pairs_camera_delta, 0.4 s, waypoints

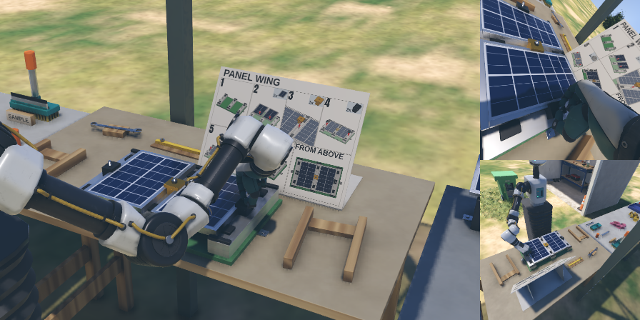R 16 101 1397, -2 88 47, -31 -45 84, 2, tips 18 35 105, 18 59 107, 7 43 72, -10 40 64, -21 39 58. Base. Camera 811, 2 -88 -47

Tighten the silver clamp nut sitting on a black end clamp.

position x=-1 y=+2 z=-2 rotation rx=-1.0 ry=+40.8 rz=+21.7 grip=-2 thumb thumb_x=+0 thumb_y=+4 thumb_z=-2 index index_x=+1 index_y=-8 index_z=-3 middle middle_x=+0 middle_y=+0 middle_z=-4 ring ring_x=+0 ring_y=+0 ring_z=-5 little little_x=+0 little_y=+1 little_z=-4 | base forward=+0 left=+0 turn_left=+0.0
